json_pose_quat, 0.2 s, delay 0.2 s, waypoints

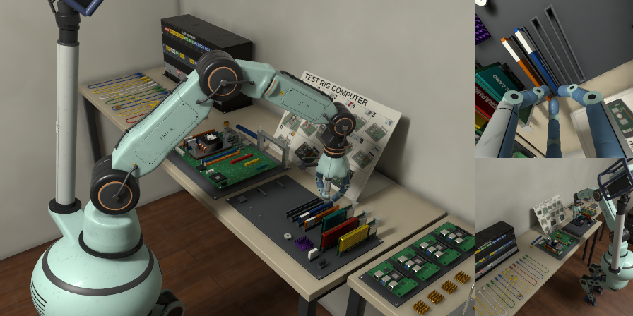R 506 -224 58, 0 0 -100, 87 49 0, 17, tips 0 -16 147, 14 8 146, -14 8 146. Base. Camera -385 -991 891, 50 69 -52, 81 -59 0
{"arm": {"position": [0.506, -0.224, 0.058], "rotation": [0.001, 0.503, 0.864, 0.001], "gripper": 0.017, "thumb": [0.000, -0.016, 0.147], "index": [0.014, 0.008, 0.146], "middle": [-0.014, 0.008, 0.146]}, "base": [0.000, 0.000, 0.000]}

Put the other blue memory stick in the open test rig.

{"arm": {"position": [0.506, -0.224, 0.043], "rotation": [0.002, 0.499, 0.866, 0.003], "thumb": [0.000, -0.017, 0.147], "index": [0.014, 0.009, 0.146]}}
